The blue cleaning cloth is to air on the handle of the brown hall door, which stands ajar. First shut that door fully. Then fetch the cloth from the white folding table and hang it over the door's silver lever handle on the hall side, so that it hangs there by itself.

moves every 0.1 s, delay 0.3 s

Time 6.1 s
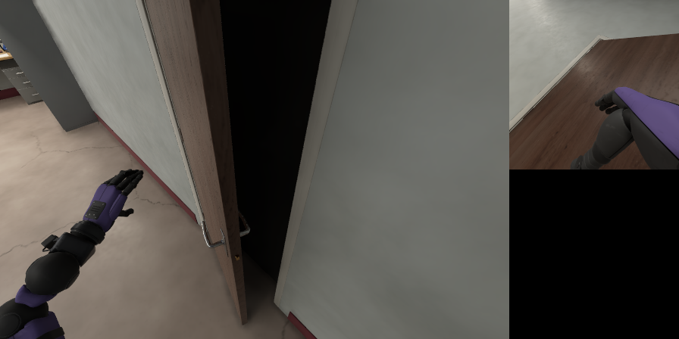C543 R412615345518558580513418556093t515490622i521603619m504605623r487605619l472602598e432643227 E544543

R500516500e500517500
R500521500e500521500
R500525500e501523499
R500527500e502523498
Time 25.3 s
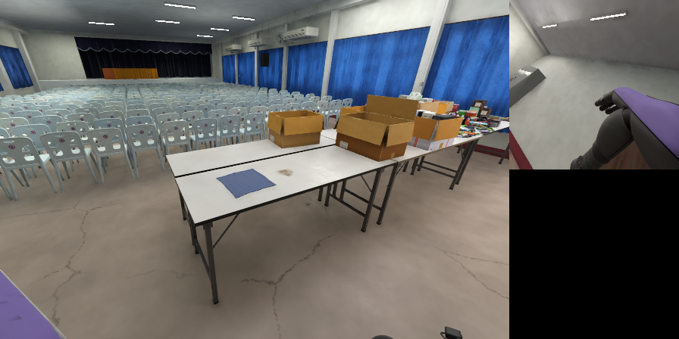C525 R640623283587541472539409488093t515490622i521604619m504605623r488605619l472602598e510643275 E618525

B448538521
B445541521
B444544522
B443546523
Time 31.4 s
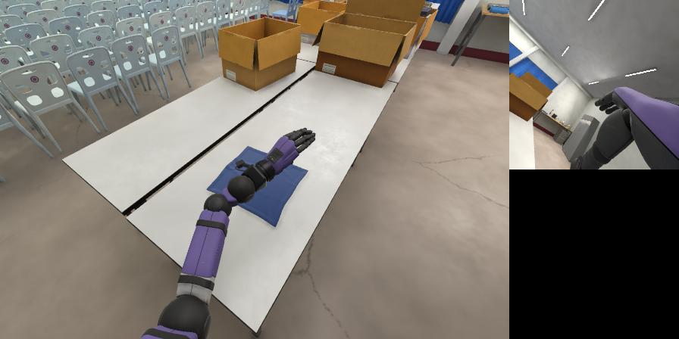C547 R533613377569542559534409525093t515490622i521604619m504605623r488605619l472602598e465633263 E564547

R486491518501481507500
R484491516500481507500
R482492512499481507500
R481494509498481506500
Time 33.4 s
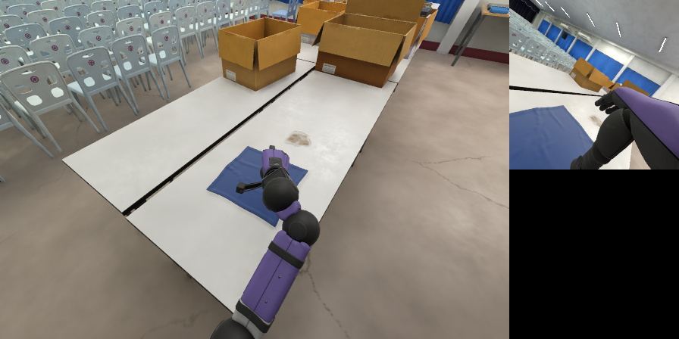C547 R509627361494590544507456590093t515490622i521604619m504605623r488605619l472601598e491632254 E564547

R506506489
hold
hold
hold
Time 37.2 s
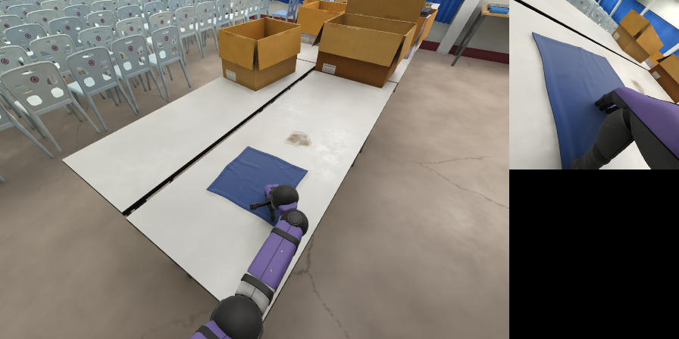C547 R513675362501600500490500599093t515489622i521604619m504605623r488605619l472601598e491625261 E564547

R500501500t500501500
Rm501499500
hold
R500501499t500506500i500496501m500495500r500495500l500497502
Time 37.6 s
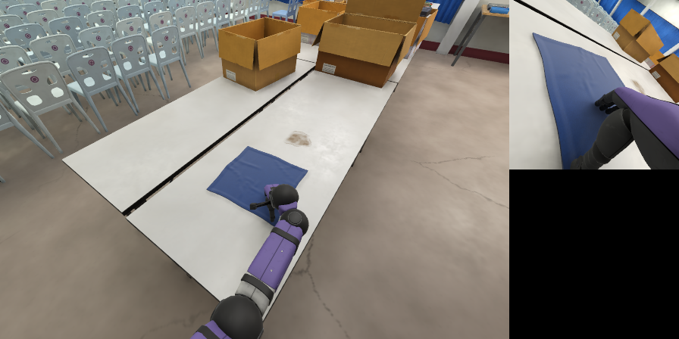C547 R513675362500600500490500599093t515490622i521604619m504606623r488605619l472601598e491625261 E564547

R500502499
Rt500506500i500497501m500495500r500495500l500497502
R500503500t500506500m500495500r500495500l500496502
Rt500506500m500494500r500495500
R499503499t500506500i500498501m500494500r500496500l500497502
Rt500505500i500497501m500494500r500496500l500497501
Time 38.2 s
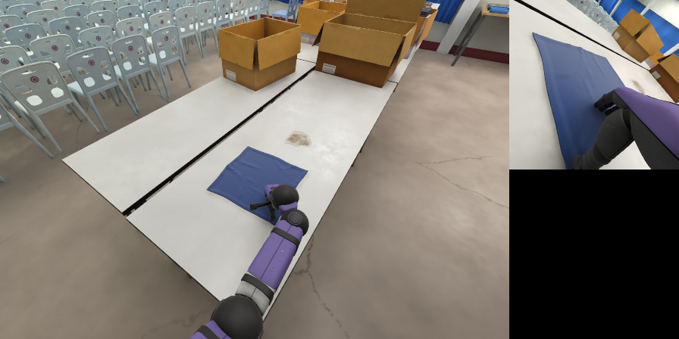C547 R514675362500600500490500599091t515495622i521600620m504602623r488600619l472598600e491625261 E564547

Rt500505500i500496501m500494500r500496500
Rt500505500i500496501m500494500r500496500l500498501
Ri500496501m500494501r499496500l500501500
Rt500504501m500494501r499496500
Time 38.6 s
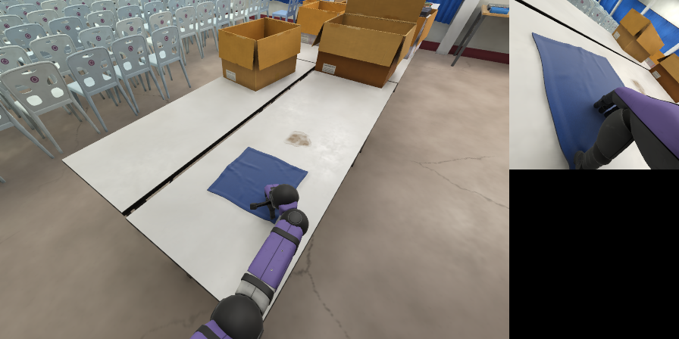C547 R514675362501600500490500599082t515500622i521598621m504597622r488594620l472594602e491625262 E564547

Rt500504501i500496501m500494501r500495500l500497501
Rt500505500i500495501m500495500r500495500
Ri500495501m500495500r500495500
Ri500495501m500495500r500495500
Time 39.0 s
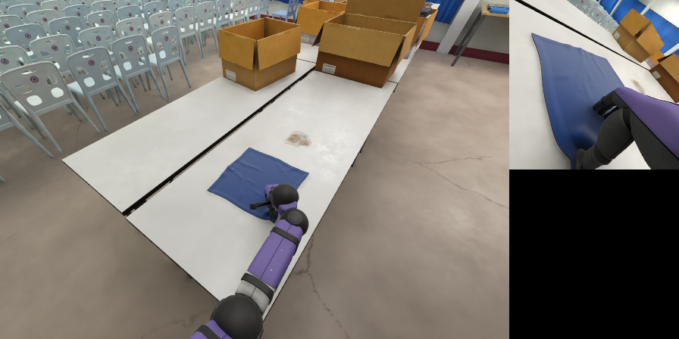C547 R513675362501600500490500599075t515502622i521593622m504591623r487588620l472594602e491625262 E564547

Rt500504500i500495500m500495500r500495500
Rt500504500m500495500r500495500
Rt500504500i500497500m500495500r500495500l500504498
Rt500504500i500495500m500495500r500495500
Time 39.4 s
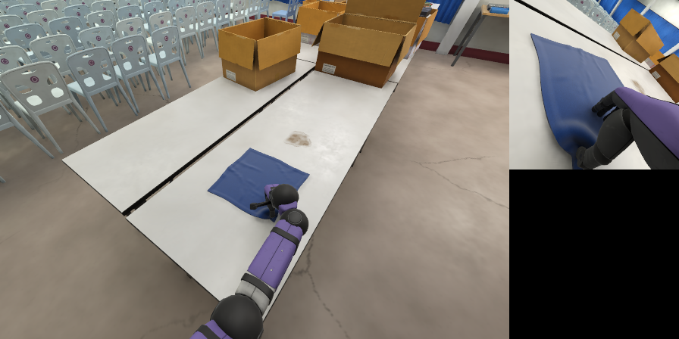C547 R513675362501600500490500599066t515506622i521587623m504587623r487582620l472590604e491625262 E564547

Rt500504500i500494500m500495500r500495500l500505498
Rt500505500m500495500r500495500l500507497
Ri500495500m500495500r500495500
Rt500504500i500495500m500495500r500495500
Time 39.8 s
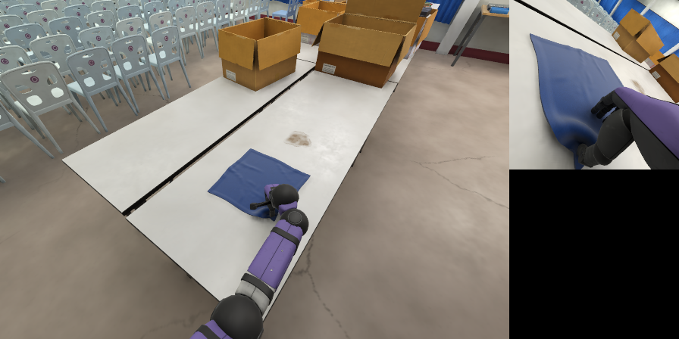C547 R514675362501600500490500599057t515510622i521582623m504582623r487575620l472594602e491625261 E564547

Rt500504500i500495500m500494500r500494500
Rt501504500i500495500m500495500r500494500
Rt501504500i500495500m500494500r500494500
Rt501504500i500495500m500494500r500494500
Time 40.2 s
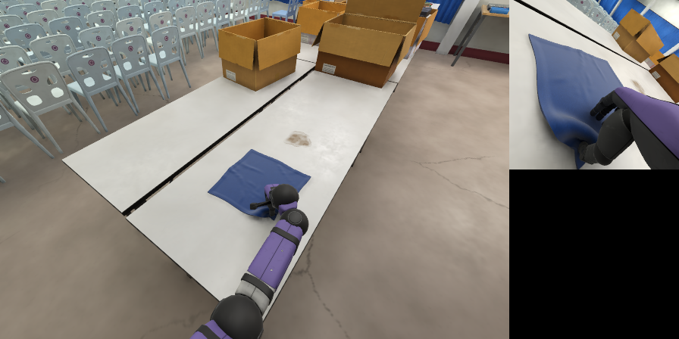C547 R514675362501600500490500599049t514513622i521577623m504577623r487569620l472600599e491625261 E564547

Rt500499500i500495500m500494500r500494500
Ri500495500m500494500r500494500
Ri500494500m500494500r500494500
Ri500494500m500494500r500494500
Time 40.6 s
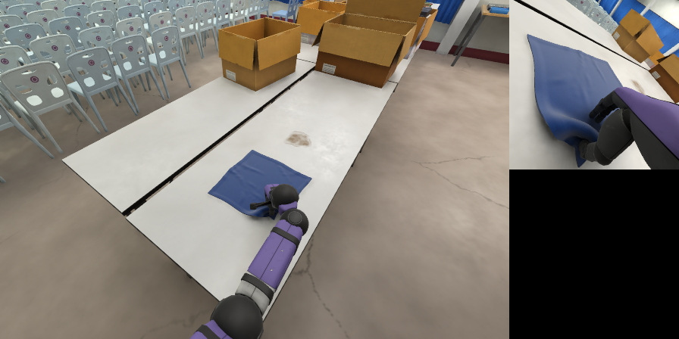C547 R514675362501600500490500599041t515515622i521572623m504571623r487562620l472600599e491625261 E564547

Ri500494499m500494499r500494500
Ri500494499m500494500r500494500
Rm500495500r500495500
R500504498m500495500
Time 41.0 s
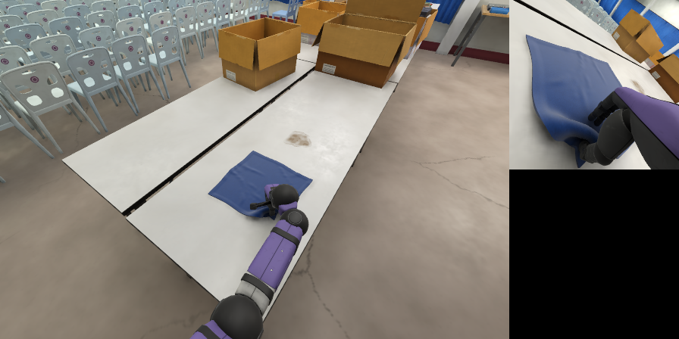C547 R513675362501600500490500599034t514514622i521564623m504563623r487553620l472600599e491625261 E564547

Ri500497499m500495500
Ri500496499m500495500
Ri500498499m500495500
Ri500502501m500495500
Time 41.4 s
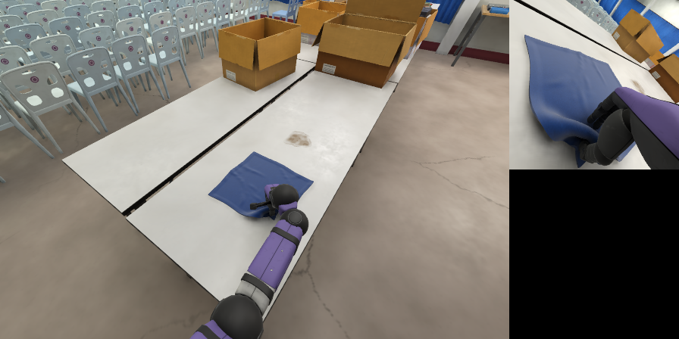C547 R514675362501600500490500599029t515514621i521559622m504558623r487548620l472600599e491625261 E564547

Rm500495500
Ri500503501m500496500
Rt500498501i500498500
Ri500496499
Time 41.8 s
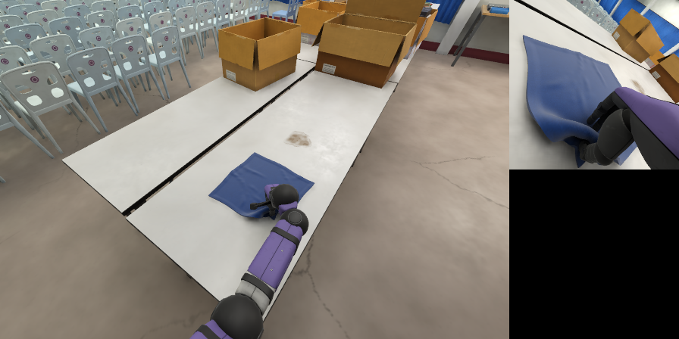C547 R514675362501600500490500599024t515514621i521557621m504551623r487547620l472600599e491625262 E564547

Ri500496499
Ri500496499
Ri500496499
Ri500496499
Ri500496499
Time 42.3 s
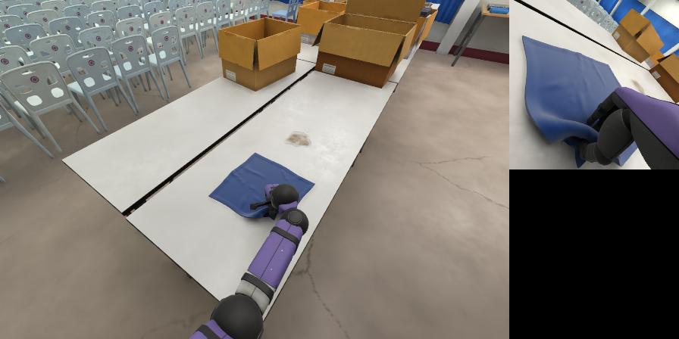C547 R514675363501600500490500599022t515514622i521555621m504548623r487547620l472600599e491625262 E564547

Rt501509499m500498499
Rt502526494i499490496m501493497
Rt504540485i498483491m501489494l500499501
R499503499t504538483i498481489m501490494
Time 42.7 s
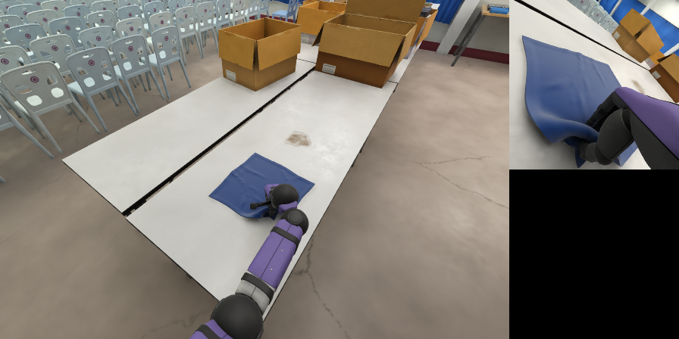C547 R514675362501600500490500599019t515515622i521549619m504547623r487547620l472600599e491625262 E564547

Rt504534484
Rt504534484l500498501
Rt504535483
hold
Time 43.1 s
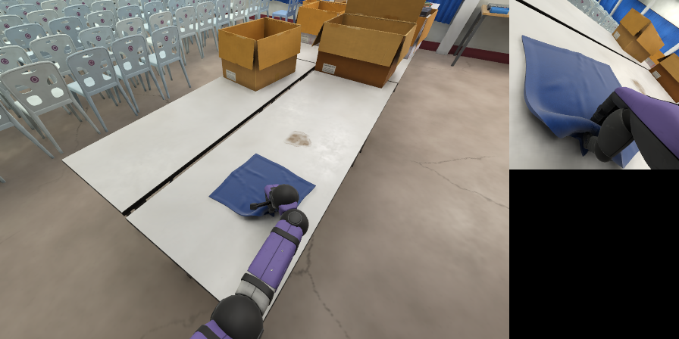C547 R514675362501600500490500599001t516528620i521545618m505543621r487547620l472599600e491625262 E564547

Rt505535482
Rt505536481
hold
R499499500
R500492500502501501500
R500483500504502501500
R501473500506502500500
R501463501508503500500
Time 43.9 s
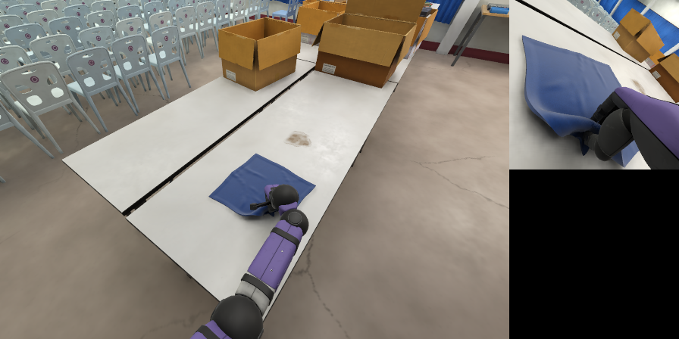C547 R514675362501600500490500599000t516530620i521547618m504544621r487547620l472597601e491625262 E564547

R501454502511504501500
R502449502512505501500
R502447502513505501500
R502448503513507500500
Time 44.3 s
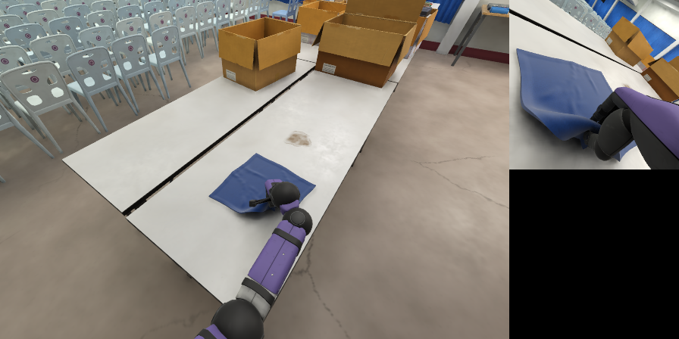C547 R514665363500600507493493599000t516531620i521547619m504545622r487547620l472597601e491627260 E564547

R502449504514509499500
R501453505514510499500
R501455506515511498500
R502458507515512498500
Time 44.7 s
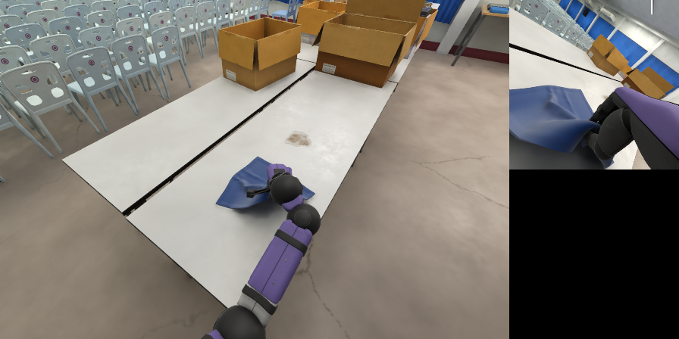C547 R514644364501597525501475597000t515531620i521547619m504545622r487547620l472597601e492628257 E564547

R501459506514512497500
R502459506514512497500t505534482
R502459507513513496500
R502461508513513496500
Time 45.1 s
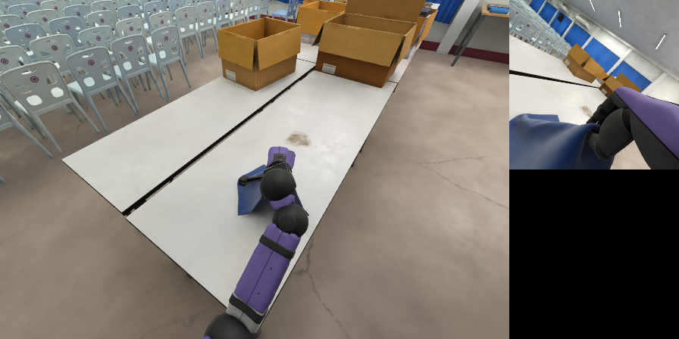C547 R515627367507591541512458590000t515532620i521548619m504546622r487547620l472597601e487632256 E564547

R501461509512514495500
R502461509511515495500
R501462510509516494500
R502463511509516494500
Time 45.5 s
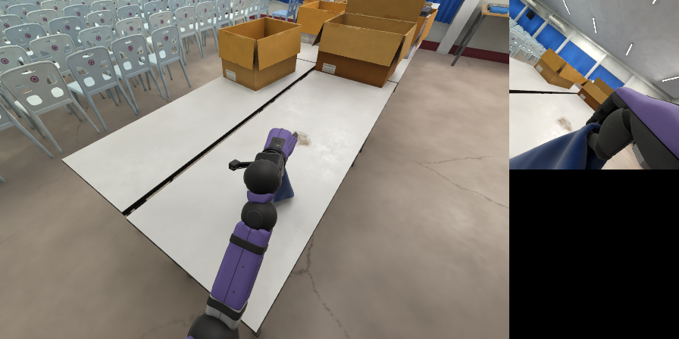C547 R516608371520580557526440575000t514532620i521548619m504546623r487547620l472597601e479634257 E564547

R502464511508516494500
R502467510507515494500
R501470509506513495500
R501476507505511496500
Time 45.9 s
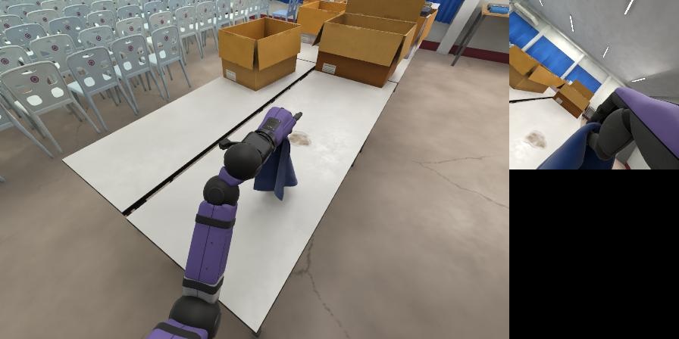C547 R518591375537569562535428559000t514532620i521548619m504547623r487547620l472597601e469629266 E564547

R501481505504509496500
R501488504503506497500
hold
hold
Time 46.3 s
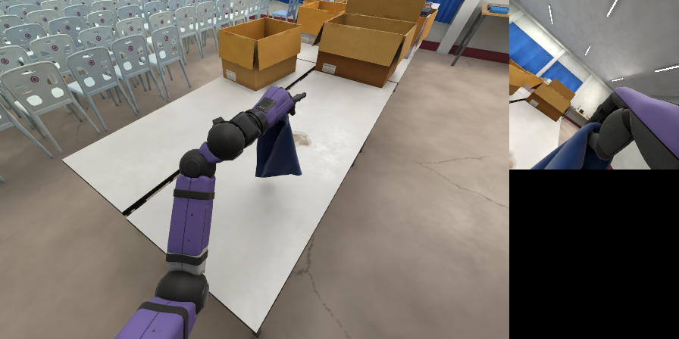C547 R519579378552560560540420545000t514532620i521548619m504547623r487547620l472597601e463621275 E564547

hold
hold
hold
hold
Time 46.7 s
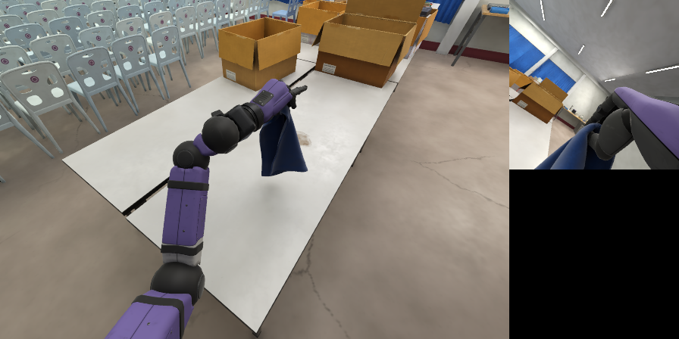C547 R519575379557557559540418541000t514533620i521548619m504547623r487547620l472597601e462619277 E564547

hold
hold
hold
hold
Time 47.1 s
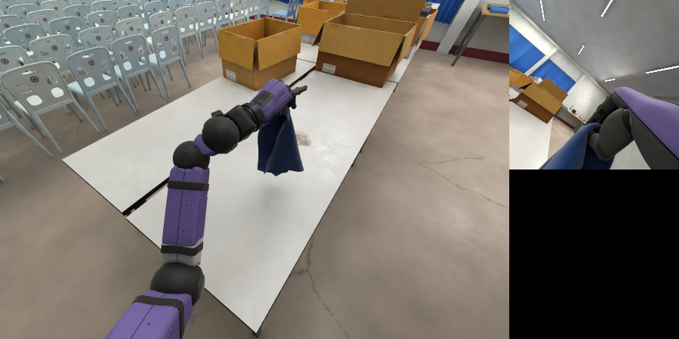C547 R519576379557557559540418541000t514533620i521548619m504547623r487547620l472597601e462619277 E564547

hold
hold
hold
hold
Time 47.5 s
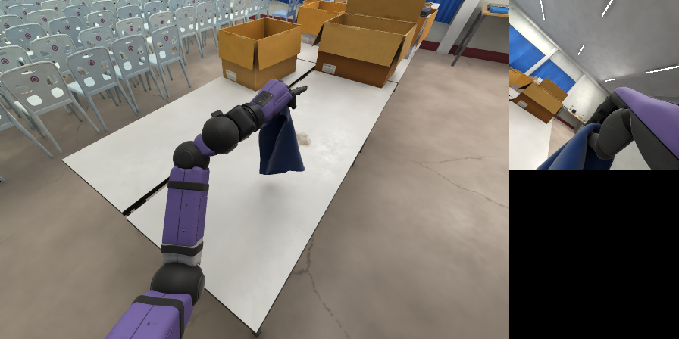C547 R519576379557557559540418541000t514533620i521548619m504547623r487547620l472597601e462619277 E564547

hold
hold
hold
hold
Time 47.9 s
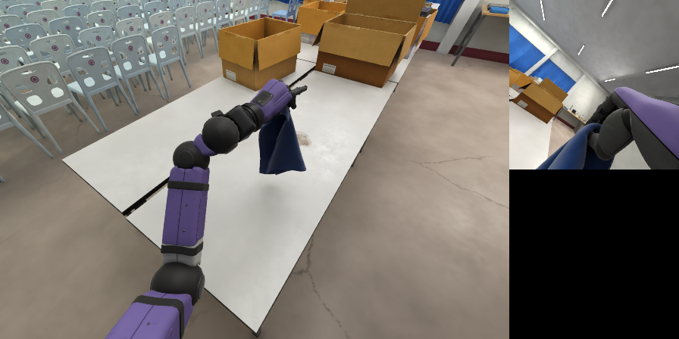C547 R519576379557557559540418541000t514533620i521548619m504547623r487547620l472597601e462619277 E564547

hold
hold
hold
hold
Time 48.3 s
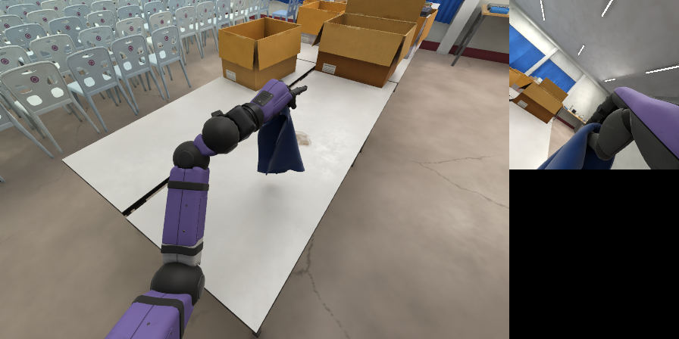C547 R519576379557557559540418541000t514533620i521548619m504547623r487547620l472597601e462619277 E564547

hold
hold
hold
hold
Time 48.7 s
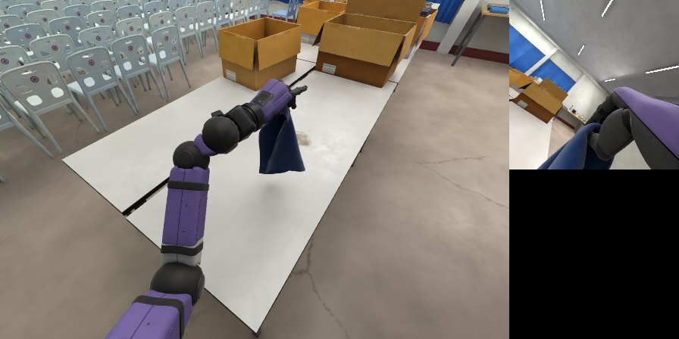C547 R519576379557557559540418541000t514533620i521548619m504547623r487547620l472597601e462619277 E564547

hold
hold
hold
hold
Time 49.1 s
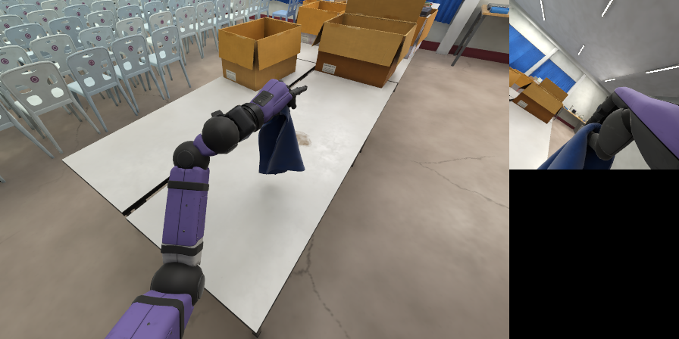C547 R519576379557557559540418541000t514533620i521548619m504547623r487547620l472597601e462619277 E564547

hold
hold
hold
hold
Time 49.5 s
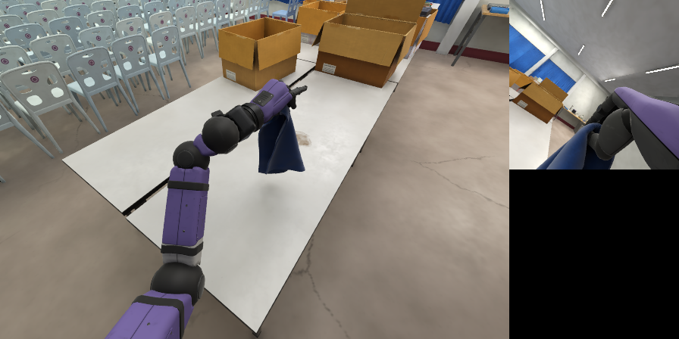C547 R519576379557557559540418541000t514533620i521548619m504547623r487547620l472597601e462619277 E564547

hold
hold
hold
hold
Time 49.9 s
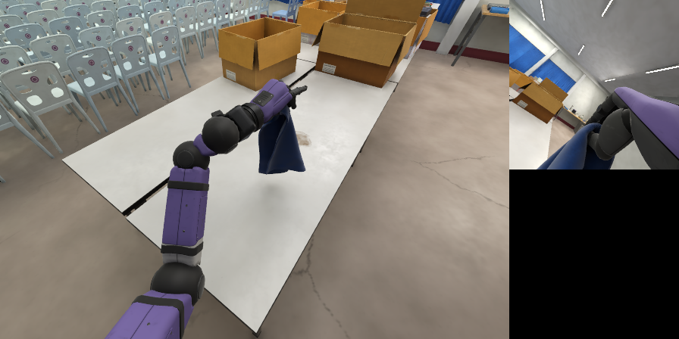C547 R519576379557557559540418541000t514533620i521548619m504547623r487547620l472597601e462619277 E564547

hold
hold
hold
hold
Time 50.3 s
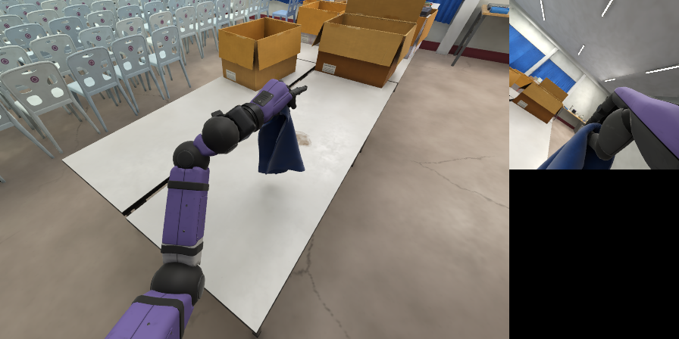C547 R519576379557557559540418541000t514533620i521548619m504547623r487547620l472597601e462619277 E564547

hold
hold
hold
hold
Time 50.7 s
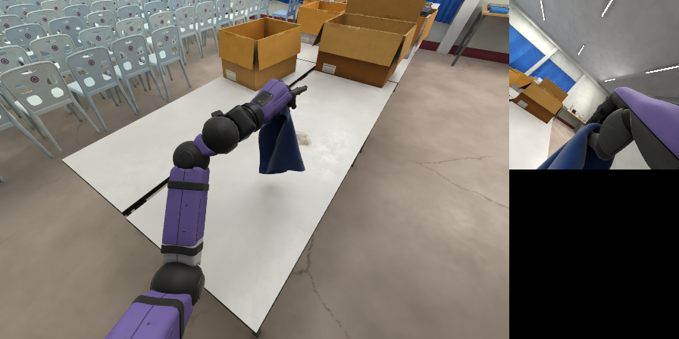C547 R519576379557557559540418541000t514533620i521548619m504547623r487547620l472597601e462619277 E564547

hold
hold
hold
hold
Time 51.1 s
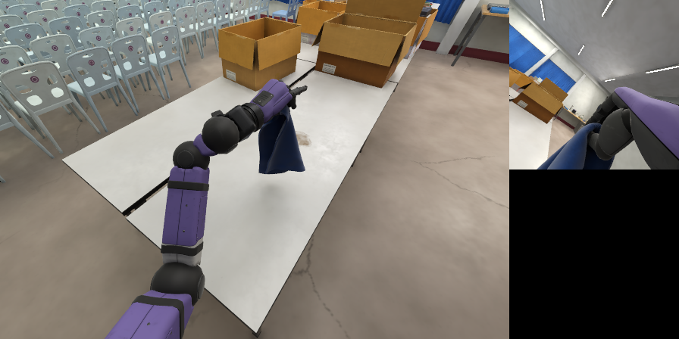C547 R519576379557557559540418541000t514533620i521548619m504547623r487547620l472597601e462619277 E564547

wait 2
B500499500
B502496499
B504492497
B507487496
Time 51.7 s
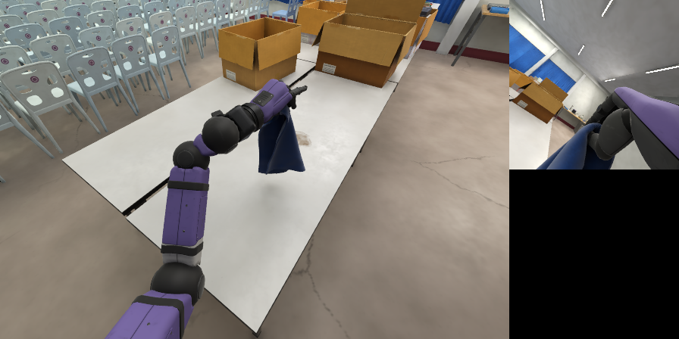C547 R519576379557557559540418541000t514533620i521548619m504547623r487547620l472597601e462619277 E564547

R500500499 B510482495
B512478493
B514474492
B517470491
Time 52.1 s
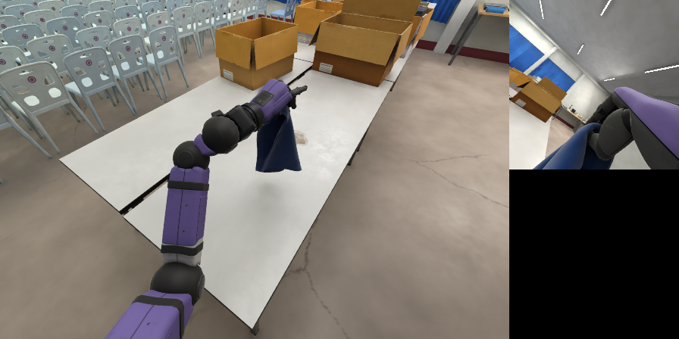C547 R519576379557557559540418541000t514533620i521548619m504547623r487547620l472597601e461619278 E564547

B520467490
B522463488
B524459487
B526456486
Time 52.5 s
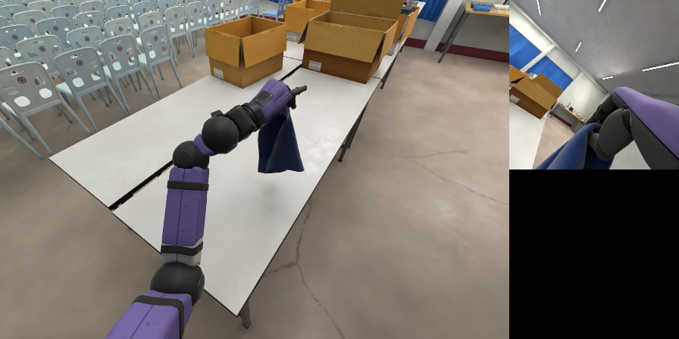C547 R519575379557557559540418541000t514533620i521548619m504547623r487547620l472597601e462619277 E564547

B529453485
B532450484
B534447483
B536445483
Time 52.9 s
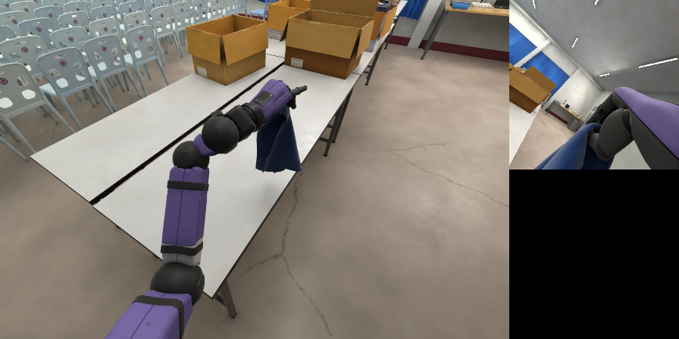C547 R519576379557557559540418541000t514533620i521548619m504547623r487547620l472597601e462619277 E564547

B539444482
B541442481
B543440480
B545439480
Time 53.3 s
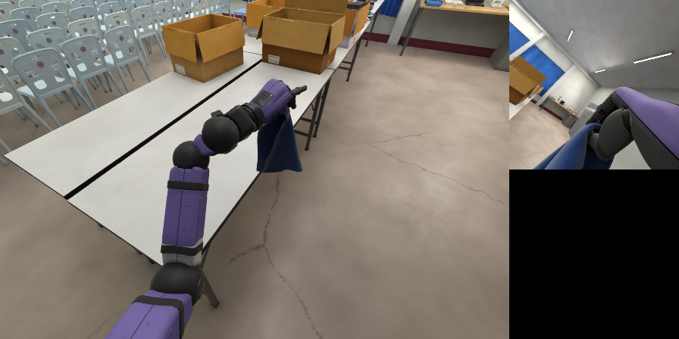C547 R519576379557557559540418541000t513533620i521548619m504547623r487547620l472597601e458619279 E564547

B547438480
B548438479
B550438479
B552439478
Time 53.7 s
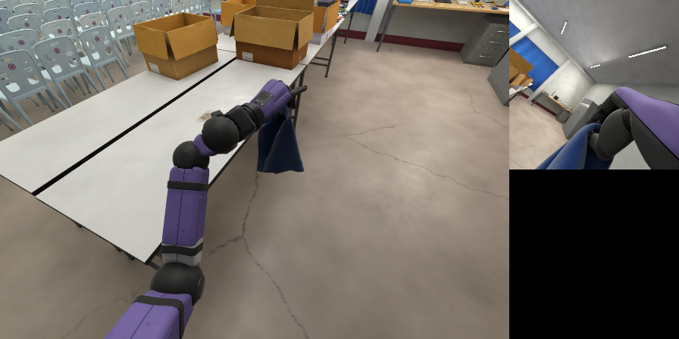C547 R519576379557557559540418541000t513533620i521548619m504547623r487547620l472597601e462619277 E564547

B553439478
B553439478
B554440479
B555442479
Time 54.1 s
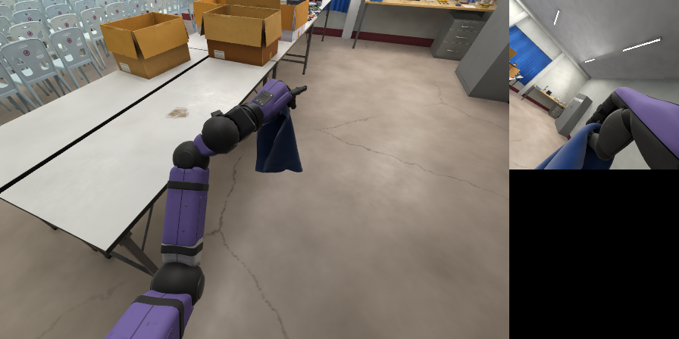C547 R519575379557557559540418541000t513533620i521548619m504548623r487547620l472597601e457619279 E564547

B555444479
B555445479
B554447480
B554449481
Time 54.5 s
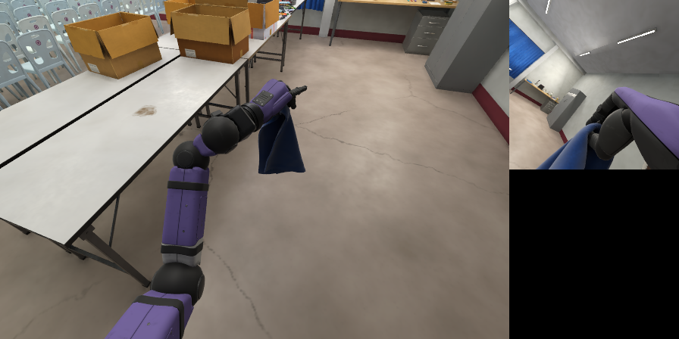C547 R519575379557557559540418541000t513533620i521548619m504548623r487547620l472597601e462619277 E564547

B553452481
B551455482
B549457482
B548460483
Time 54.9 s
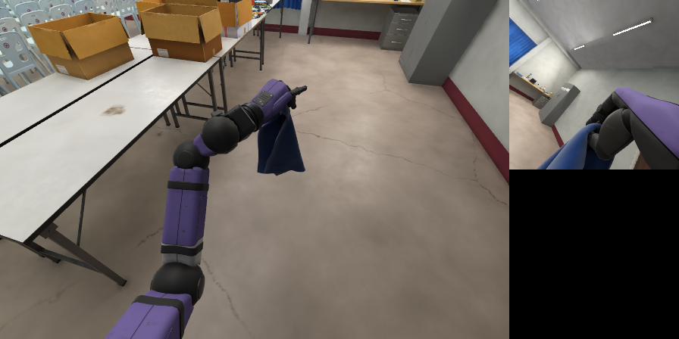C547 R519576379557557559540418541000t513533620i521548619m504548623r487547620l472597601e458619278 E564547

B546462484
B543465485
B540468486
B538472487
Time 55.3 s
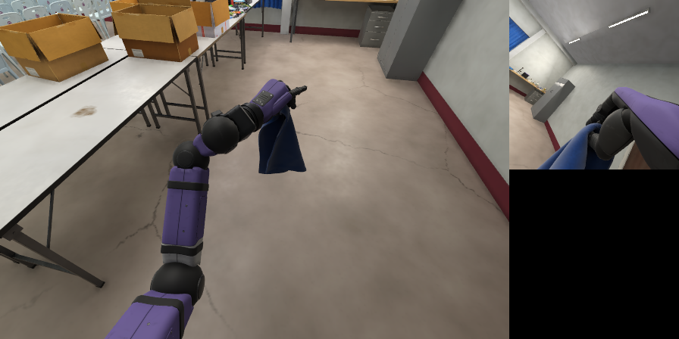C547 R519576379557557559540418541000t513533619i521548619m504548623r487547620l472597601e462619277 E564547

B535474488
B531477490
B527480491
B524483492
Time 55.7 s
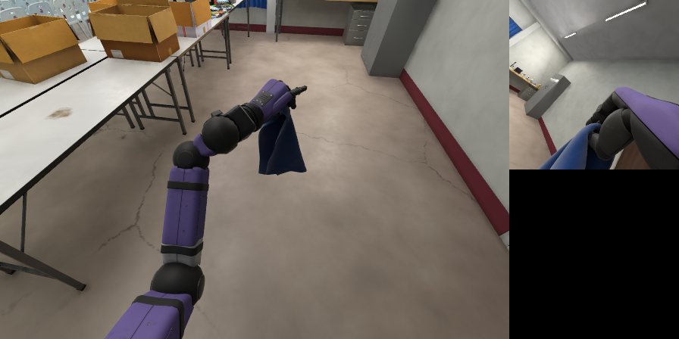C547 R519575379557557559540418541000t513533619i521548619m504548623r487547620l472597601e459619278 E564547

B520485493
B517488494
B513492496
B508495497
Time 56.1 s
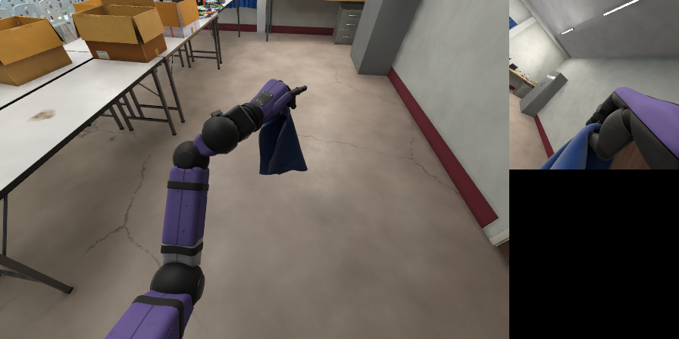C547 R519575379557557559540418541000t513533619i521548619m504548623r487547620l472597601e460619277 E564547

B504497499
B502498499
B504497499
B508494497
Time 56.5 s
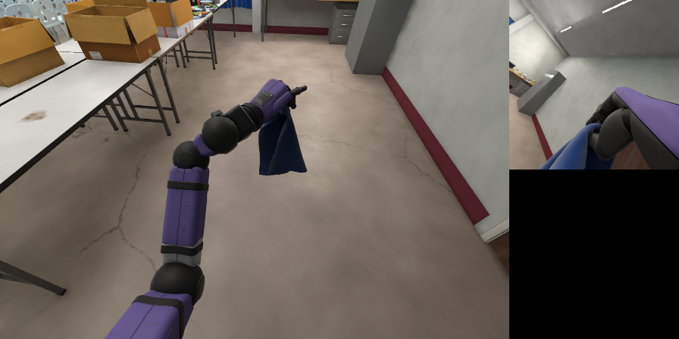C547 R519575379557557559540418541000t513533619i521548619m504548623r487547620l472597601e461619277 E564547

B513491496
B518489494
B522486493
B526483491
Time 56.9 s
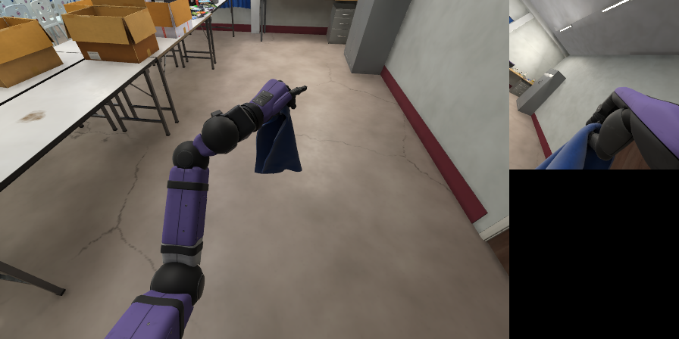C547 R519575379557557559540418541000t513533619i521548619m504548623r487547620l472597601e462619277 E564547

B529480490
B533478489
B538476488
B542475487
